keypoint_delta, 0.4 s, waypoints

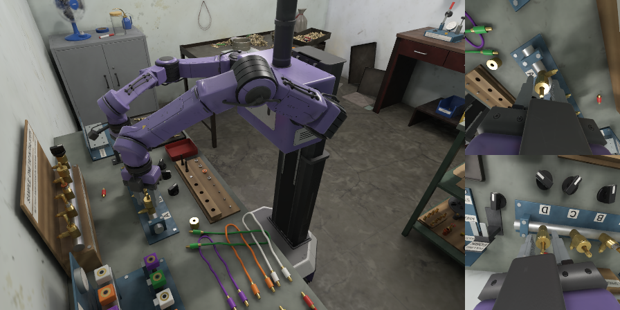R -374 610 788, 0 100 0, 74 0 -67, 37. L -256 610 579, 0 100 0, -98 0 20, 37. Base. Camera 1548, -1 61 79, 100 1 0

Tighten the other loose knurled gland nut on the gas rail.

R501500500523501467477501531 L500500500536500493464499507 B500500499
